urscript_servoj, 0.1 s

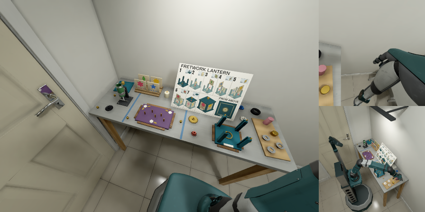R joints 35 21 80 42 -1, 578 -348 222, 0 -1 -100, 82 -57 0, 72, tips 15 -12 123, 16 105 124, 6 44 74. Torso joints 473. Base. Head 25 49. Camera 11 205 622, 59 28 -75, 42 -91 0
servoj([0.6150, 0.3614, 1.4015, 0.7332, -0.0121])
rq_move(64)
set_thumb([0.015, -0.012, 0.123])
set_index([0.016, 0.105, 0.124])
set_middle([0.006, 0.044, 0.074])
set_torso([0.473])
set_base([0.000, 0.000, 0.0000])
set_head([0.4354, 0.8555])

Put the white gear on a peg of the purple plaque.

servoj([0.6157, 0.3575, 1.4057, 0.7320, -0.0122])
set_index([0.016, 0.106, 0.124])
set_base([0.026, 0.001, 0.0799])
